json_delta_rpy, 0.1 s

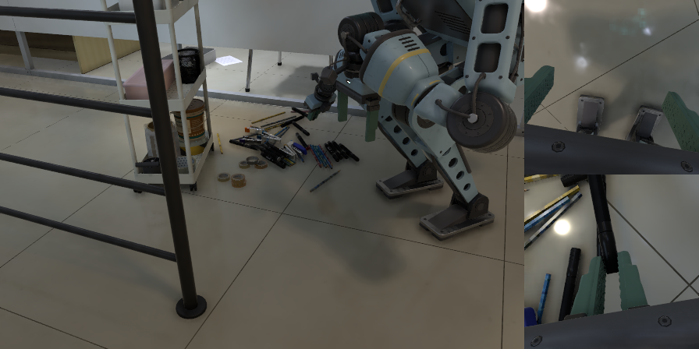R 109 -585 84, 5 -53 -85, -97 -22 9, 15. L 336 99 363, 0 0 -100, 0 -100 0, 110. Camera 866 964 812, -29 -82 -49, -93 35 -4

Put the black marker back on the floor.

{"right": {"position": {"x": -2.6, "y": 2.3, "z": -9.5}, "rotation": {"roll": 0.4, "pitch": -1.2, "yaw": -2.1}, "grip": 0.08}}
